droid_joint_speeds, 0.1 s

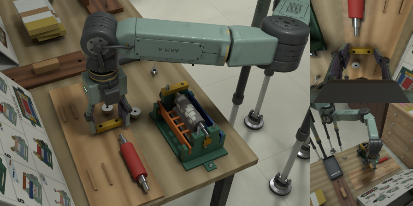R joints -24 103 90 73 78 94 63, 817 -145 816, 0 0 -100, 92 -39 0, 65. Torso joints 528. Camera 1224 328 1514, -54 -44 -72, -65 76 2

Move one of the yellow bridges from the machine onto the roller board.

[-0.01, -0.03, 0.02, 0.03, 0.02, -0.03, -0.01, 0.52, 0.000]
